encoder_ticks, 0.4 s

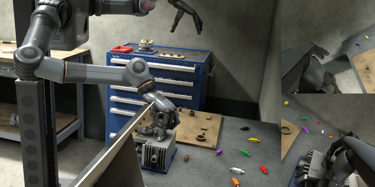R joints -4 63 -13 108 22 -61 60, 536 -480 85, 4 -8 -100, 87 -49 8, 0, tips 16 36 107, 25 56 109, 6 44 65, -13 41 58. L joints 81 39 -57 104 55 -95 74, 605 -12 363, 0 0 -100, -100 0 0, 96, tips 17 13 122, 29 -106 123, 6 -107 125, -18 -107 121. Torso joints 745. Base. Camera 523 -1417 522, -7 95 -32, 99 9 4
2003,2761,1904,3273,2300,1350,2735,0,16,36,107,25,56,109,6,44,65,-13,41,58,2965,2493,1402,3226,2672,966,2885,96,17,13,122,29,-106,123,6,-107,125,-18,-107,121,745,0,0,2048

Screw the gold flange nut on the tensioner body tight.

2215,2569,1824,3118,2114,891,3081,0,19,44,102,24,48,104,6,45,63,-13,43,56,2966,2490,1400,3223,2672,967,2885,96,17,13,122,29,-106,123,6,-107,125,-18,-107,121,744,0,0,2048
